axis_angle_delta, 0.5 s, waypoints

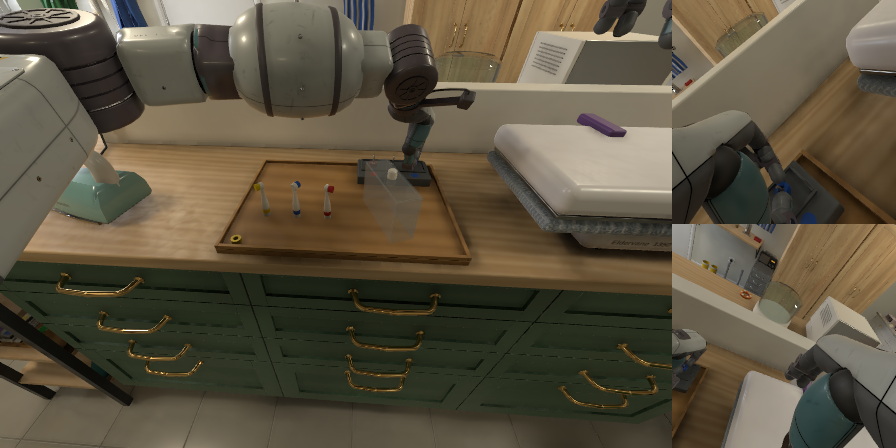R 730 -185 321, 0 0 -100, 100 0 0, 119, tips 21 -14 152, 30 130 154, 6 130 155. L 863 38 42, 3 0 -100, -99 10 -3, 3, tips 24 -41 133, 27 -74 135, 8 -54 86. Camera 257 26 344, 73 24 -65, 31 -95 0

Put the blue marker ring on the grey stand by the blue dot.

right position: 0.0 0.0 0.0
left position: 0.0 0.0 -0.6; rotation: -0.09 0.07 -0.99 0.5; gripper: 0.0; thumb: 0.0 -0.2 -0.1; index: 0.0 0.1 0.0; middle: 0.0 0.0 0.0
